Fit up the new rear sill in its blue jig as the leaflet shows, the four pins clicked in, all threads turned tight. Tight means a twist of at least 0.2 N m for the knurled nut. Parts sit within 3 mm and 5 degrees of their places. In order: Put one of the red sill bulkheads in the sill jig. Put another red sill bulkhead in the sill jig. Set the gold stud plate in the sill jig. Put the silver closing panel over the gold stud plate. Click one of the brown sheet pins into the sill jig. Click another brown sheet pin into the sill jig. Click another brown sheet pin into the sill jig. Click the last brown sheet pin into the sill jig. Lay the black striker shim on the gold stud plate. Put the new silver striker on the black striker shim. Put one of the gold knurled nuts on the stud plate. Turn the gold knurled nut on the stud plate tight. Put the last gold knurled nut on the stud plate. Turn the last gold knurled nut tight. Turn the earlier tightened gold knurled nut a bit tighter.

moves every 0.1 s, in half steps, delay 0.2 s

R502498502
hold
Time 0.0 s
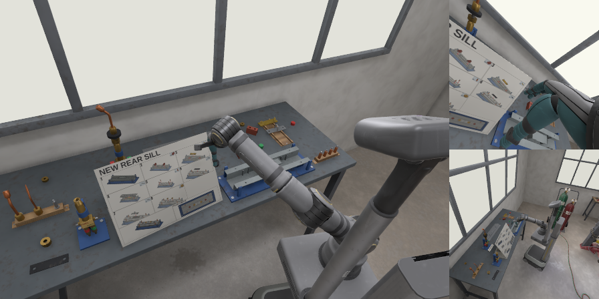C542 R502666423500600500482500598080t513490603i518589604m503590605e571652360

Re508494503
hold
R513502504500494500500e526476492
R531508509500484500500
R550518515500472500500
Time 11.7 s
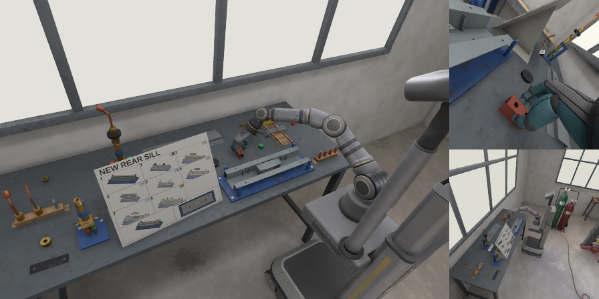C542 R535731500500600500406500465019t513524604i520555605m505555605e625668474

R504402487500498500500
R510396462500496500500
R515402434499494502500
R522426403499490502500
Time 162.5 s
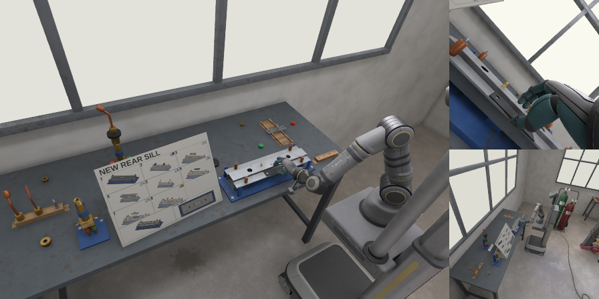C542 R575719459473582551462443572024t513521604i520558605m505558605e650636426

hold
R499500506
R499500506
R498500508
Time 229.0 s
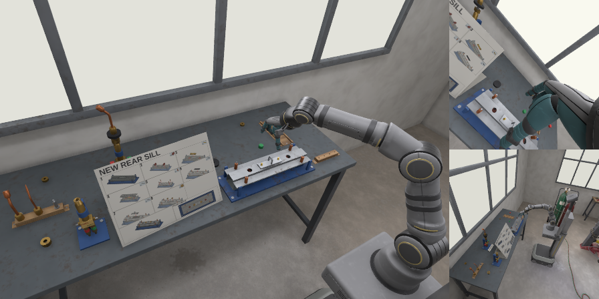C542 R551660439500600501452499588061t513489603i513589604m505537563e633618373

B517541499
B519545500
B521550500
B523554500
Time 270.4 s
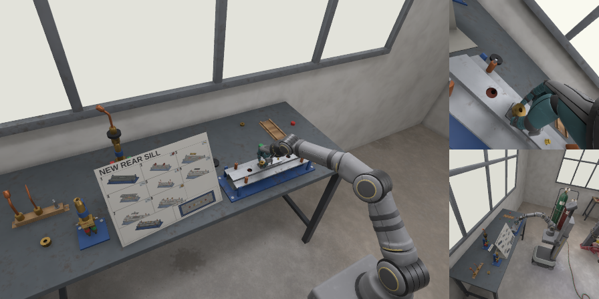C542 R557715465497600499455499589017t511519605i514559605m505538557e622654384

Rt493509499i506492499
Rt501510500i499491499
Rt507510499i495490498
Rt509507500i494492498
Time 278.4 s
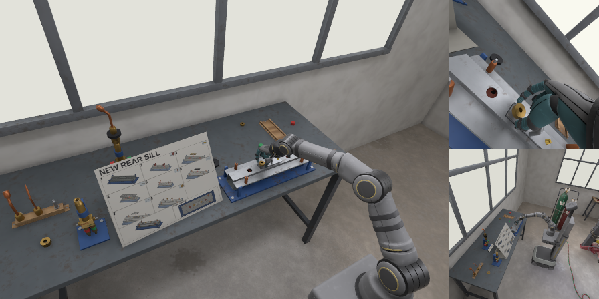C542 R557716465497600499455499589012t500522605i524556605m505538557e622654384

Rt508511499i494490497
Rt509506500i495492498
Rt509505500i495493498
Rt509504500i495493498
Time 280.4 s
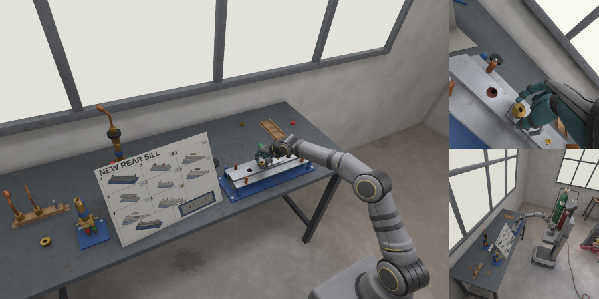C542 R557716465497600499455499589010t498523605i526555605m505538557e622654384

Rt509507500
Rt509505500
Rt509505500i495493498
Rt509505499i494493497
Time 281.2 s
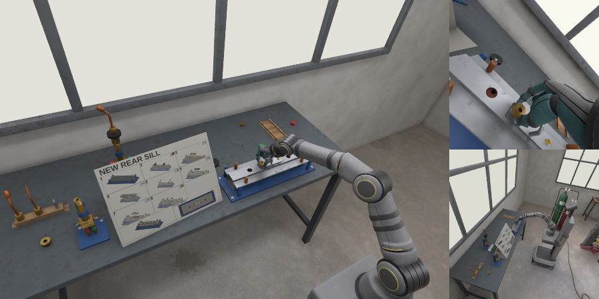C542 R557716465497600499455499589007t504526605i520554606m505538557e622654384

Rt509510497i497491497
Rt505500500i498500500
Rt503498500i498503500
Rt502496500i498505500
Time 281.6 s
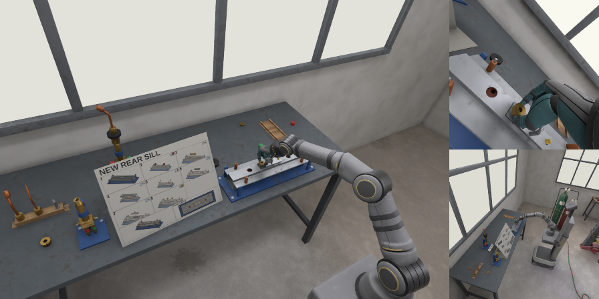C542 R557716465497600499455499589011t511523605i514555605m505538557e622654384

Rt500497499i500504499
Rt494499499i506501499
Rt488503500i512497500
Rt485507500i514494500
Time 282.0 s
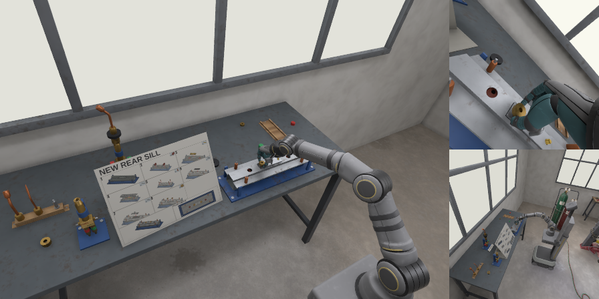C542 R557716465497600499455499589016t512519605i513559605m505538557e622654384

Rt490508500i509493500
Rt498509499i502492499
Rt506510499i496490498
Rt508510499i494490497
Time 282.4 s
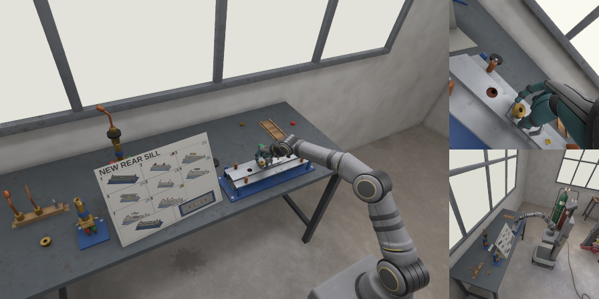C542 R557716465497600499455499589008t497525605i527553605m505538557e622654384

Rt508505500i495493498
Rt508505500
Rt509504500i495494498
Rt509505499i494494498
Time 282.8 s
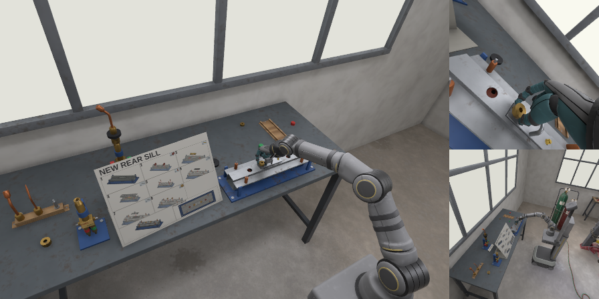C542 R557716465497600499455499589002t500529604i524551605m505538557e622654384

Rt510505498i493494497
Rt511507498i494493497
Rt511508497i495492497
hold
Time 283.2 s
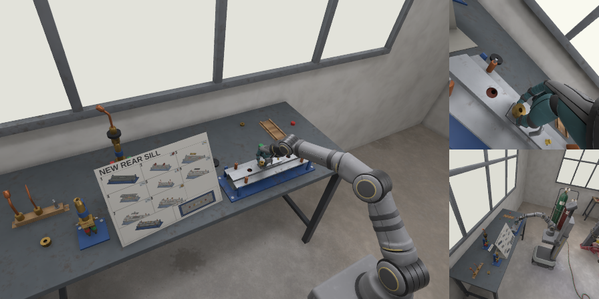C542 R557716465497600499455499589008t505525605i518554605m505538557e622654384

Rt508510497i498491498
Rt504499500i498502500
Rt503496500i499505500
Rt501496500i499505500
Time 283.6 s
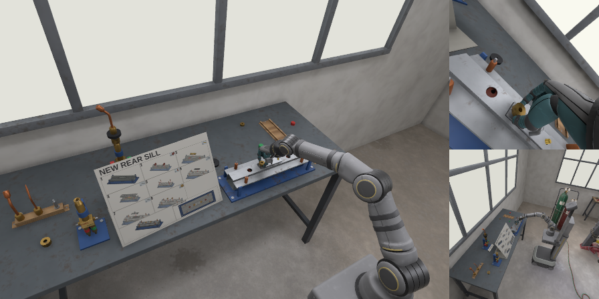C542 R557716465497600499455499589011t511523605i513555605m505538557e622654384

Rt496498500i503503500
Rt489501500i509499500
Rt485506500i513495500
Rt487507500i512493500
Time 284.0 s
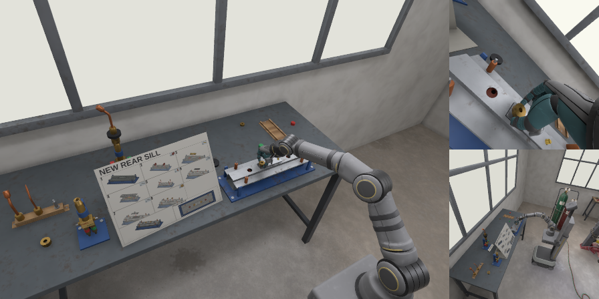C542 R557716465497600499455499589017t511519605i514559605m505538557e622654384

Rt495509499i506492499
Rt503510499i498491498
Rt508511499i494490497
Rt509506500i495492498
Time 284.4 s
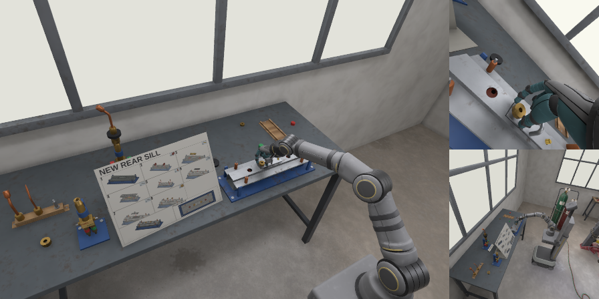C542 R557716465497600499455499589005t498527605i527552605m505538557e622654384

Ri495493498
Rt509505500i496494498
Rt509505499i494494498
Rt510505498i494494497
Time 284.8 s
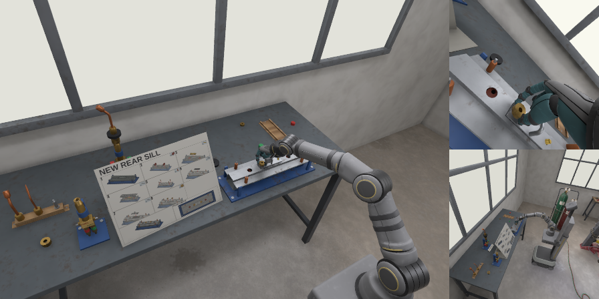C542 R557716465497600499455499589003t501528605i524551605m505538557e622654384

Rt511506498i494494497
Rt511507497i494493497
Rt510509497
Rt509510498i497492498
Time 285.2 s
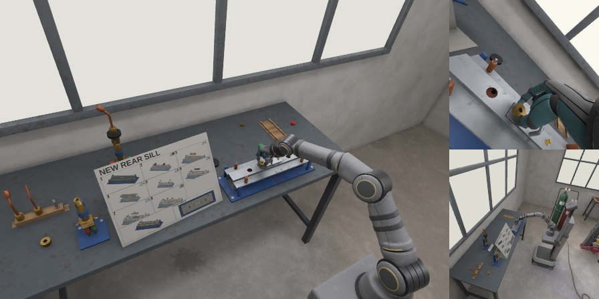C542 R557716465497600499455499589009t505524605i518554605m505538557e622654384

Rt505501500i498501500
Rt503498500i498504500
Rt503497500i499505500
R500500500t499497500i501504500
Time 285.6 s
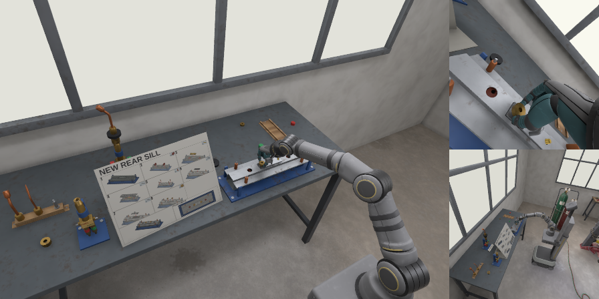C542 R557716465497600499455499589012t512522605i513555605m505538557e622654384

Rt492500500i507501500
Rt486504500i512496500
Rt485507500i513493500
Rt491508499i508492499
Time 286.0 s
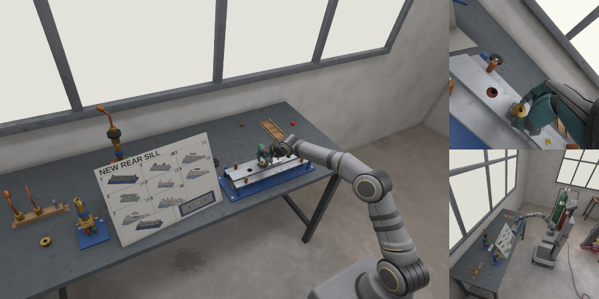C542 R557716465497600499455499589016t509519605i516559605m505538557e622654384

Rt500509499i501492499
Rt507511499i496490498
Rt508510499i494490498
Rt508505500i495493498
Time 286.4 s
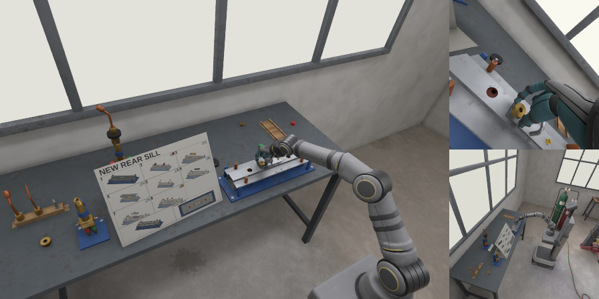C542 R557716465497600499455499589003t498528605i526551605m505538557e622654384

Rt509505500i495494498
Ri495494497
Rt510505499i494494497
Rt511506498i494494497
Rt512507497i494493497
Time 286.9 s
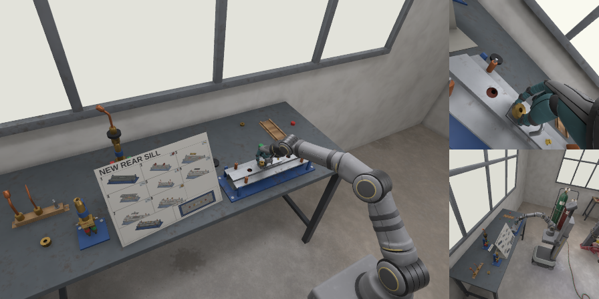C542 R557716465497600499455499589004t501528605i523551605m505538557e622654384

Rt511508497i494492497
Rt510510497
Ri498491498
Rt504499500i499502500
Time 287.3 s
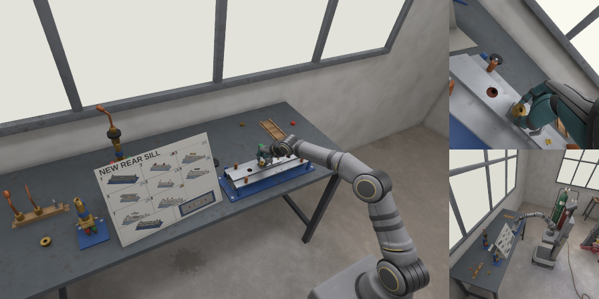C542 R557716465497600499455499589010t507523605i516554605m505538557e622654384

Rt503496500i500505500
Rt501496500
Rt495499500i505503500
Rt488502500i510498500
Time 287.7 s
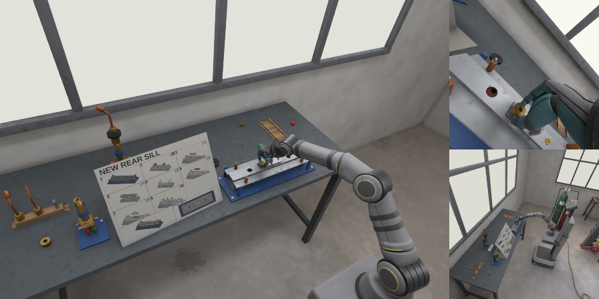C542 R557716465497600499455499589014t512521605i512557605m505538557e622654384

Rt485506500i513494500
Rt489508500i510492500
Rt497509499i504492499
Rt505511499i498491498
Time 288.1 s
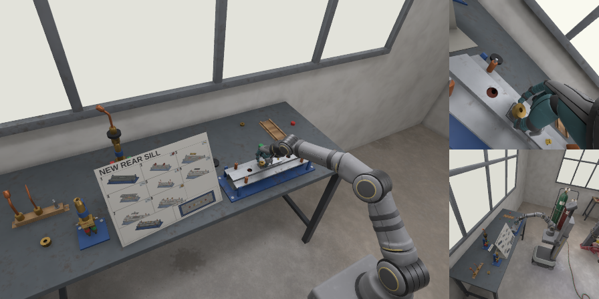C542 R557716465497600499455499589014t502520605i522557605m505538557e622654384

Rt508511499i494490497
Rt509506500i495492498
Ri495493498
Rt509505500i495493498
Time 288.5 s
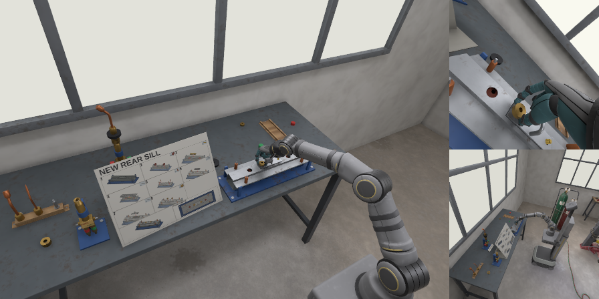C542 R557716465497600499455499589003t499529605i526550605m505538557e622654384

Rt510505499i494493497
Rt511506498i494493497
Rt511506498i493493497
Rt511507498i494492497
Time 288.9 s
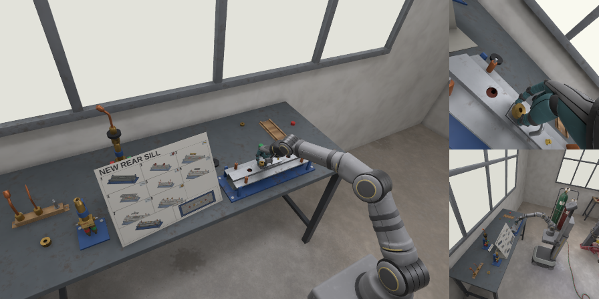C542 R557716465497600499455499589005t502527605i522552605m505538557e622654384

Rt510509497i495492497
Rt509510497
Rt505500500i498501500
Rt504497500i499504500
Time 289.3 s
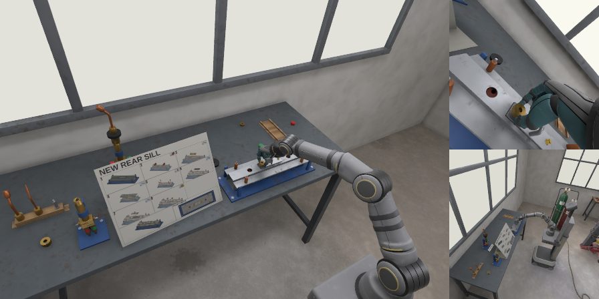C542 R557716465497600499455499589010t508523605i514555605m505538557e622654384

Rt503496500i500505500
Rt499497500i503503500
Rt491500500i508500500
R502500501t486505500i513495500
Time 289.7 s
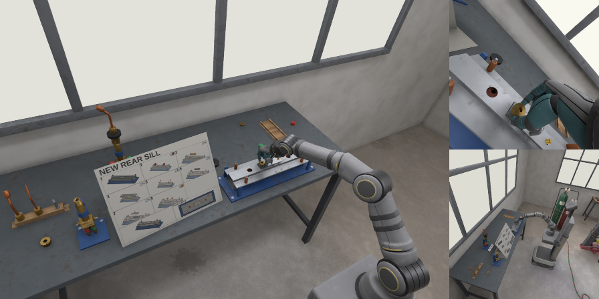C542 R557716465497600499455499589015t512520605i512558605m505538557e622654384

Rt486507500i513493500
Rt493509499i507492499
Rt501510499i499491498
Rt507511499i494490498
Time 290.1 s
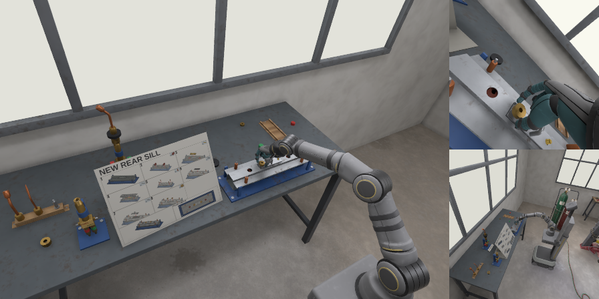C542 R557716465497600499455499589012t500522605i525556605m505538557e622654384

Rt509507500
Rt509505500i495493498
Rt509505500
Rt509505499i494493497
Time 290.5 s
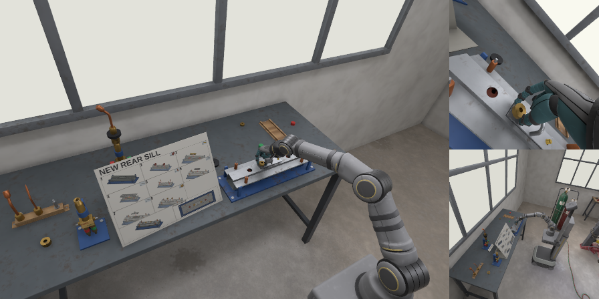C542 R557716465497600499455499589002t499529604i525551605m505538557e622654384

Rt510506498i494493497
Rt510506498i493493497
Rt510507498i494492497
Rt510509497i495492497
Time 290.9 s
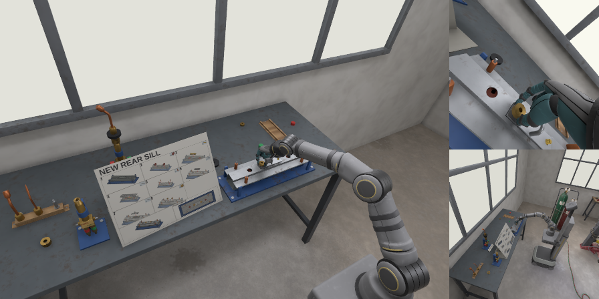C542 R557716465497600499455499589007t503526605i521553605m505538557e622654384

Ri497491497
Rt504500500i497500500
Rt503498500i498503500
Rt502496500i499505500
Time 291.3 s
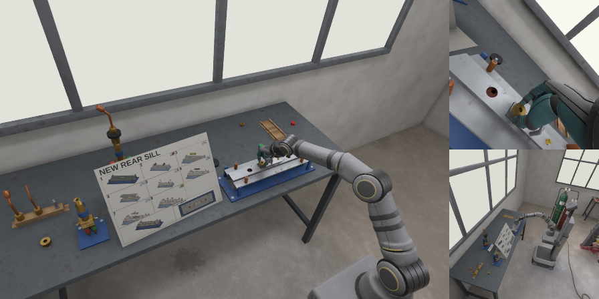C542 R557716465497600499455499589010t511523605i514555605m505538557e622654384

Rt500497499i500504499
Rt493499500i506501500
Rt488503500i512497500
Rt485507500i514494500
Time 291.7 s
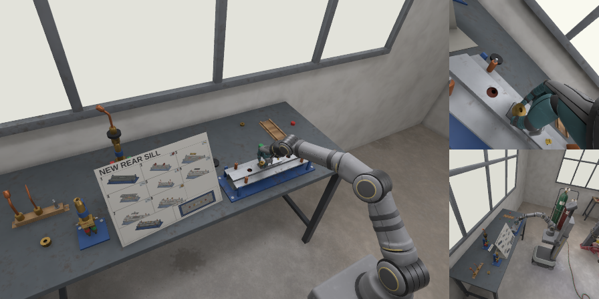C542 R557716465497600499455499589016t513520605i512559605m505538557e622654384

Rt490508500i509493500
Rt498509499i502492499
Rt506511499i496490498
Rt509511499i494489497
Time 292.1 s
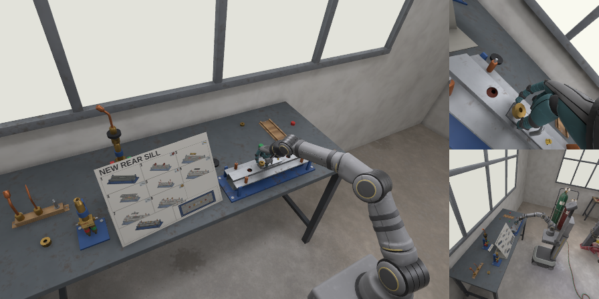C542 R557716465497600499455499589010t498524605i526554605m505538557e622654384

Rt508505500i495493498
Rt508504500
Rt509504500i495494498
Rt509505499i494494498
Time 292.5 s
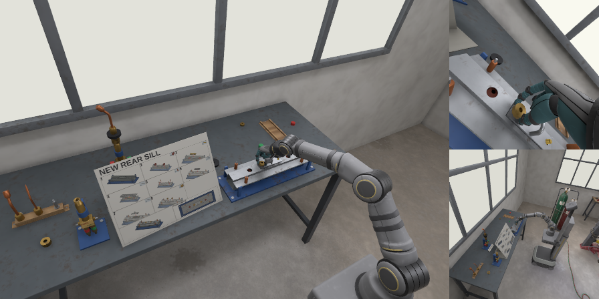C542 R557716465497600499455499589002t500530604i525550605m505538557e622654384

Rt510506498i493494497
Rt511507498i494493497
Rt511508497i495492497
Rt510509497i496492497
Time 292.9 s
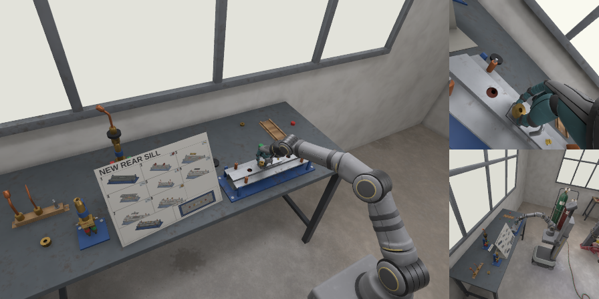C542 R557716465497600499455499589007t503526605i520553606m505538557e622654384

hold
Rt504499500i498502500
Rt503497500i499505500
Rt501496500
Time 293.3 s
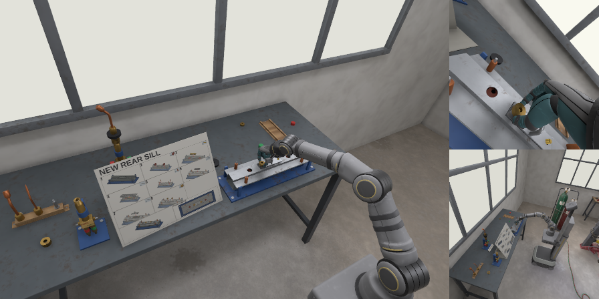C542 R557716465497600499455499589011t511523605i513554605m505538557e622654384

Rt496498500i504503500
Rt489501500i510499500
Rt485505500i513495500
Rt487507500i512493500
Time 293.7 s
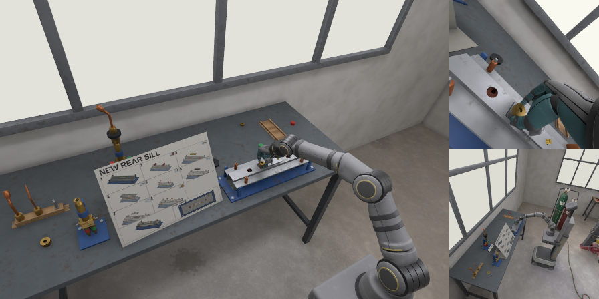C542 R557716465497600499455499589016t512519605i513559605m505538557e622654384

Rt495509499i505492499
Rt503510499i498491498
Rt508511499i494490497
Rt509506500i495493498
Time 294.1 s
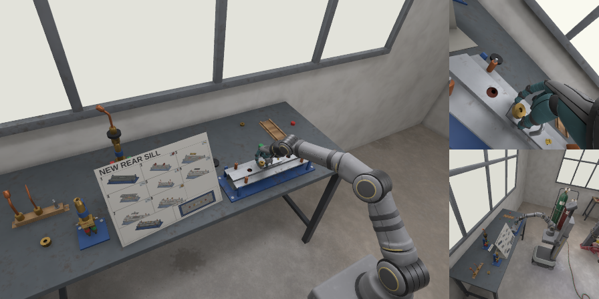C542 R557716465497600499455499589008t497525605i527553605m505538557e622654384

hold
Rt508505499i495494498
Rt509505499i494494498
Rt510505499i493494498
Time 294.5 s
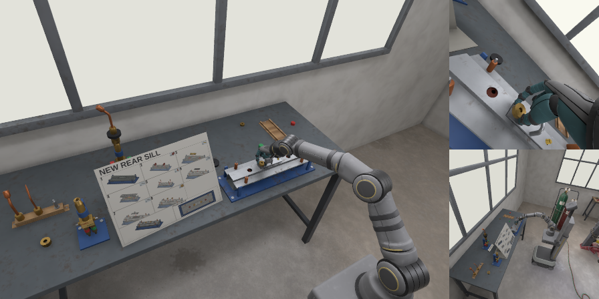C542 R557716465497600499455499589002t501529605i524550605m505538557e622654384

Rt511506498i494494497
Rt511508497i494493497
Rt511509497
hold
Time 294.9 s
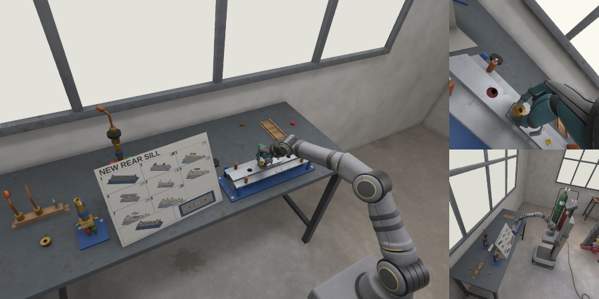C542 R557716465497600499455499589008t504525605i518553605m505538557e622654384

Rt505501500i498501500
Rt503498499i498504500
Rt502497499i498505500
Rt498497500i501504500
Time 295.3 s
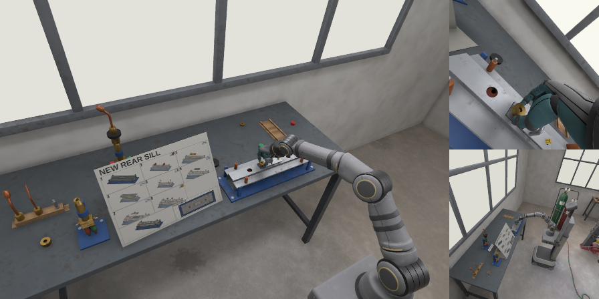C542 R557716465497600499455499589012t511522605i513555605m505538557e622654384

Rt492500500i508501500
Rt487504500i513496500
Rt486507500i514493500
Rt492508500i508492500
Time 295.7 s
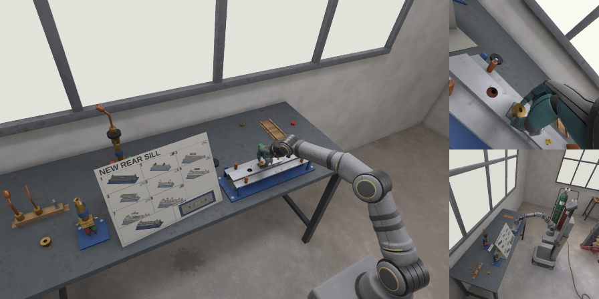C542 R557716465497600499455499589017t510519605i514560605m505538557e622654384

Rt499509500i500491499
Rt507511499i495490498
Rt508510499i494490497
Rt509506500i495493498
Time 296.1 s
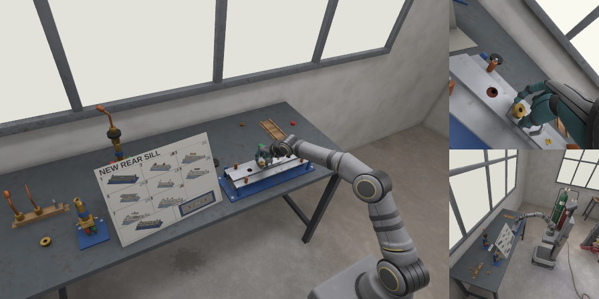C542 R557716465497600499455499589005t498527605i527551605m505538557e622654384

Ri495494498
Rt509505499i494494497
Rt510505498i494494497
R502500501t511506498i494494497
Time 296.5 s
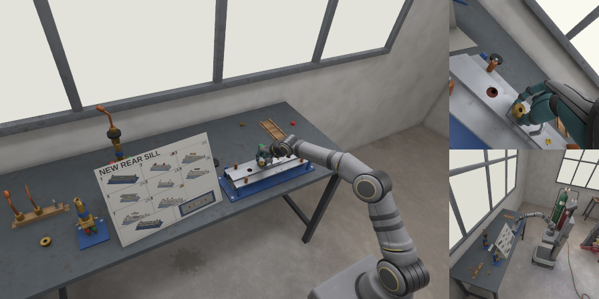C542 R557716465497600499455499589003t501528605i524551605m505538557e622654384

Rt511507497i494493497
Rt511509497i495492497
hold
Rt508511498i498491498
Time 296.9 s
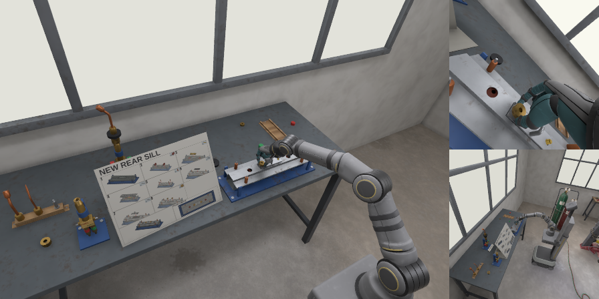C542 R557716465497600499455499589009t506524605i518554605m505538557e622654384

Rt504499500i498502500
Rt503496500i499505500
Rt501497500
Rt495499500i505503500
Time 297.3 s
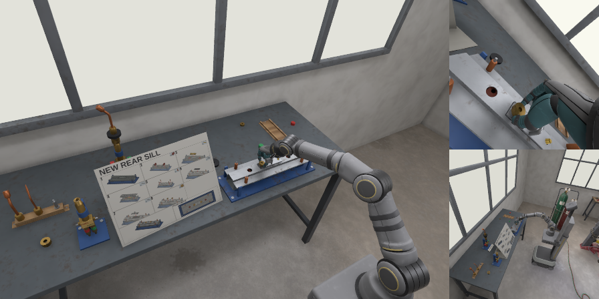C542 R558716465497600499455499589012t512522605i513555605m505538557e622654384

Rt488503500i510498500
Rt485506500i514494500
Rt489508500i511493500
Rt497509499i504492499
